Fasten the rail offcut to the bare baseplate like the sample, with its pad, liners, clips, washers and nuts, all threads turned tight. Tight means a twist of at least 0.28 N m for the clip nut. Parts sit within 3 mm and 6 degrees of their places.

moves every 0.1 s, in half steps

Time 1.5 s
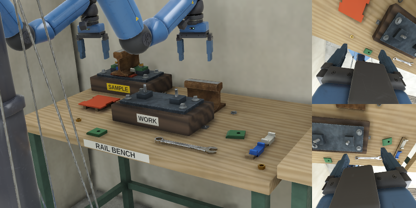C519 R527597632500600500594500467094e480562572 L431597668500600500594500467094e381561609

hold
B501500500
B505499499
B511498498
B517497497
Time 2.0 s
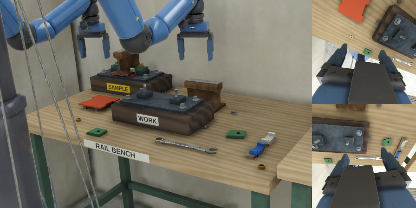C519 R528597633500600500594500467094e481562574 L432597669500600500594500467094e383561611

B521496496
B525495496
B528494495
B530494495
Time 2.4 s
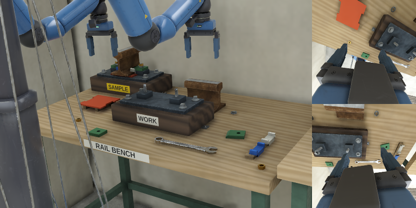C519 R535597642500600500594500465094e487562582 L440597679500600500594500465094e389561621

B531494494
B532494494
B532494494
B530494495
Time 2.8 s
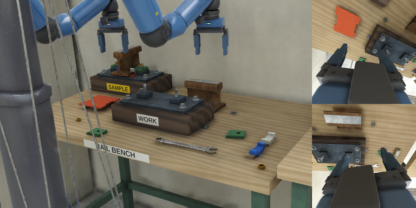C519 R543597650500600500593500464094e495562593 L448597689500600500593500464094e398561633

R500500500 L500500500 B528494495
B526495496
B523496496
B518497497
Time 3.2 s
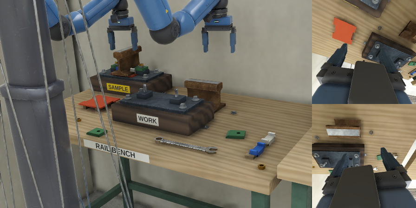C519 R552598659500600500593500463094e502562602 L457597699500600500593500463094e405561643

B513498498
B507499499
hold
hold
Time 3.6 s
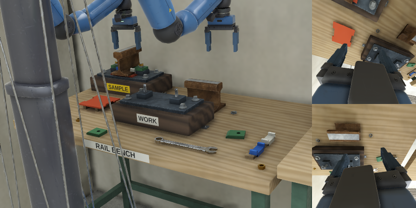C519 R555598663500600500593500462094e504562605 L460598703500600500593500462094e408561647

hold
hold
hold
hold
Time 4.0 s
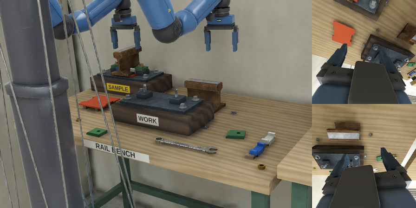C519 R554597662500600500593500462094e504562604 L460597702500600500593500462094e407561646

R502502501 L502502501
R500510500e500510500 L500510500e500510500
R498520499e500524500 L498520499e500524500
R498524499e500530500 L497526498e500530500
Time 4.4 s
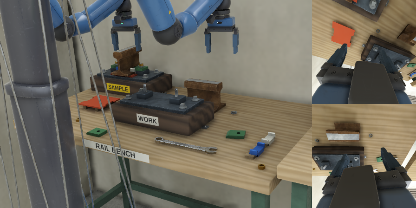C519 R554600662500600500593500462094e504565605 L460600703500600500593500462094e407563647

R500518500e500520500 L500518500e500520500
R500506500
hold
hold
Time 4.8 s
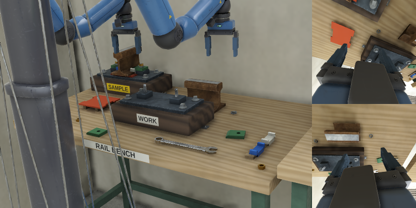C519 R554602662500600500593500462094e504567605 L460602703500600500593500462094e408566647

hold
R482506503500494500500 L483508502500512500500
R458514510500484500500 L465520508500528500500
R425524520500474500500 L442536515500550500500
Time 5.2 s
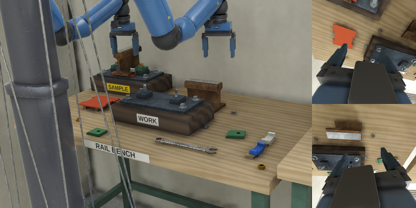C519 R550604663500600500595500467094e502568604 L457604704500600500588500453094e405567646

R400532525500466500500 L421548522500568500500
R389536527500460500500 L410554526500574500500
R386536527500460500500 L409554524500578500500
R388538525500460500500 L410556523500580500500
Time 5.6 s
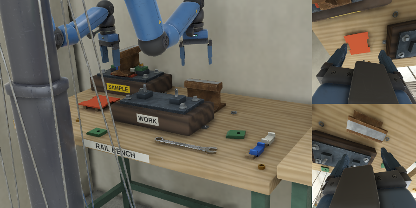C519 R527611669500600500600500495094e491572600 L438616709500600500551500414094e396570643

R389538527502460501500 L412556524500578500500
R389538527502460501500 L412556524502578501500
R389538527502460501500 L410554526502580501500
R388538528499460502500 L410556526502580501500
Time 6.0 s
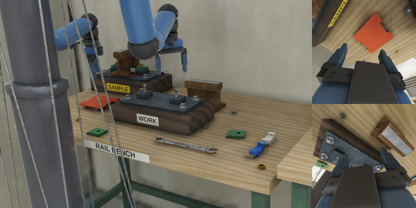C519 R502620675501600500597499526094e483573598 L418628714500600499493499400094e388572641

R388536528499460502500 L414554524501576498500
R388536528502460501500 L433552516500564500500
R388538528502460501500 L457548506502550501500
R389538529502460501500 L484534498502528501500
